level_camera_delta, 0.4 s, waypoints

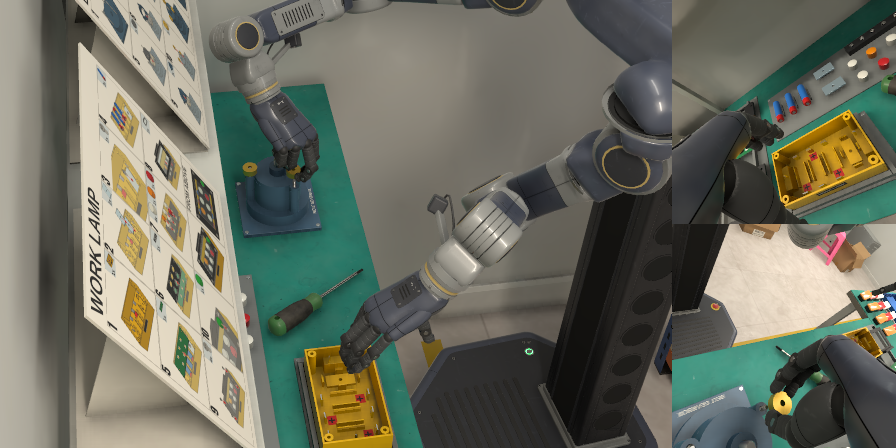R -31 1237 1382, 0 100 0, 75 0 -66, 17, tips 15 30 124, 23 59 125, 6 63 125, -10 43 56, -22 42 51. L 108 1207 986, 0 100 0, 96 0 27, 96, tips 15 12 123, 21 -106 124, 4 -106 125, -13 -107 122, -28 -104 102. Base. Camera 2146, 2 70 71, 100 -3 0

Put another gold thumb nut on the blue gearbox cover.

R500506502501494499486t501510497i499496499m500495498r501499501l501499501 L500500500500500500500 B500500500
